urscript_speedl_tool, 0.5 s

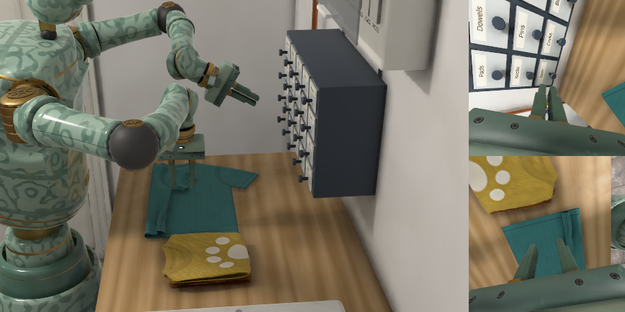R -132 744 1307, -1 100 -1, -100 -1 -6, 33. L 44 624 1544, 86 51 5, -50 86 -3, 6. Base. Camera 1631, 0 46 89, 100 1 0

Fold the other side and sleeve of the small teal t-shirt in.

speedl(in_tool([0.002, -0.020, 0.009, 0.00, 0.00, 0.00]), a=5) # right
rq_move(178) # right
speedl(in_tool([-0.010, 0.108, -0.006, -0.31, 0.11, -0.06]), a=5) # left
rq_move(230) # left
set_base([0.000, 0.000, 0.000])
